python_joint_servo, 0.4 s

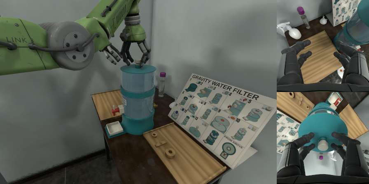R joints -20 -8 82 55 114 156 17, 516 -32 362, 20 9 -98, -45 89 -1, 46, tips 18 -31 147, 18 31 147, -18 31 146, -18 -31 147. L joints 21 -9 56 77 82 -125 85, 573 226 329, 49 -46 -74, -68 -73 0, 66, tips 19 41 147, 18 -41 147, -18 -41 146, -18 41 147. Torso joints 790. Base. Camera 160 -473 471, 58 70 -42, 77 -64 1
right.servo_j([-0.355, -0.144, 1.430, 0.953, 1.994, 2.719, 0.305])
right.gripper.move(0.046)
right.move_thumb(0.018, -0.031, 0.147)
right.move_index(0.018, 0.031, 0.147)
right.move_middle(-0.018, 0.031, 0.146)
right.move_ring(-0.018, -0.031, 0.147)
left.servo_j([0.371, -0.152, 0.986, 1.338, 1.430, -2.184, 1.481])
left.gripper.move(0.066)
left.move_thumb(0.019, 0.041, 0.147)
left.move_index(0.018, -0.041, 0.147)
left.move_middle(-0.018, -0.041, 0.146)
left.move_ring(-0.018, 0.041, 0.147)
torso.move(0.790)
base.move(0.000, 0.000, 0.000)

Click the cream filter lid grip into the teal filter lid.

right.servo_j([-0.341, -0.250, 1.465, 1.113, 2.129, 2.588, 0.418])
right.gripper.move(0.036)
right.move_thumb(0.018, -0.025, 0.147)
right.move_index(0.018, 0.025, 0.147)
right.move_middle(-0.018, 0.026, 0.146)
right.move_ring(-0.018, -0.026, 0.147)
left.servo_j([0.372, -0.151, 1.002, 1.335, 1.442, -2.201, 1.500])
left.move_index(0.018, -0.041, 0.146)
left.move_ring(-0.018, 0.041, 0.146)
torso.move(0.784)
